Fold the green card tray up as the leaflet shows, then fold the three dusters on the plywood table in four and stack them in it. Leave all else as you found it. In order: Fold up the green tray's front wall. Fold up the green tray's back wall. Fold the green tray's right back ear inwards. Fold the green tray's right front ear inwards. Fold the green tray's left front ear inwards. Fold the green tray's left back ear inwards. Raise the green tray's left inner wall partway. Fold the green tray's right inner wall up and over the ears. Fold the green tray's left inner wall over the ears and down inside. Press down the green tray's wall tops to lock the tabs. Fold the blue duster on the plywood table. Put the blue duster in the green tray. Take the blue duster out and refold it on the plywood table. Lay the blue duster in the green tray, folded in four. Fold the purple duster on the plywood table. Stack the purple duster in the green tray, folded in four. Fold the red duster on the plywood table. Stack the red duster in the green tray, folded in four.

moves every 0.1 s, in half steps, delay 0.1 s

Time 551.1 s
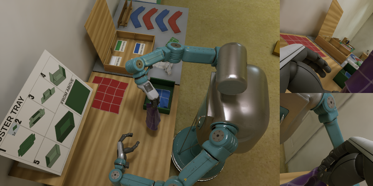C558 R516730375511598482554479419000t517544622i522555625m505549623e545711444 L491776345574524563565500424042t515482624i521425625m504425625e538752281

hold
hold
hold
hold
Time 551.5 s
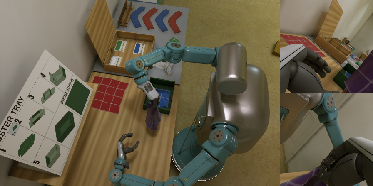C558 R516730375511598482554479419000t517544622i522555625m505549623e545711444 L491776345574524563565500424042t515482624i521425625m504425625e538752281

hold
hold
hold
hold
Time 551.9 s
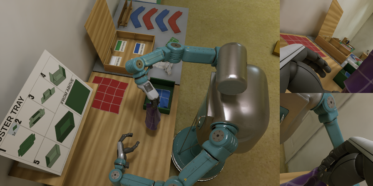C558 R516730375511598482554479419000t517544622i522555625m505549623e545711444 L491776345574524563565500424042t515482624i521425625m504425625e538752281

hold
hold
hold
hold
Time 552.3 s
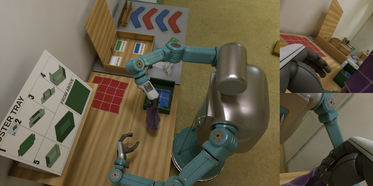C558 R516730375511598482554479419000t517544622i522555625m505549623e545711444 L491776345574524563565500424042t515482624i521425625m504425625e538752281

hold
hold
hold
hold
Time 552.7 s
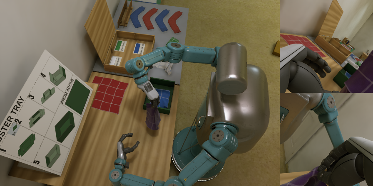C558 R516730375511598482554479419000t517544622i522555625m505549623e545711444 L491776345574524563565500424042t515482624i521425625m504425625e538752281

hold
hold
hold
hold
